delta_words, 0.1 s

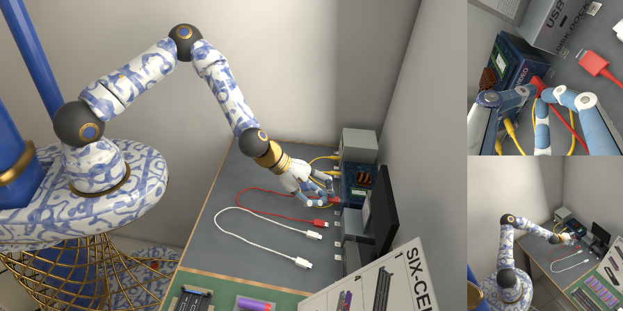R 219 616 595, 74 66 -13, -64 75 15, 8, tips 0 -21 147, 7 0 142, -8 0 143. Base. Camera 651, -2 62 79, 100 4 0

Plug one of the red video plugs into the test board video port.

R right 4 up 1 near 1 close 3t500500500i488499493m512499494 B500500500
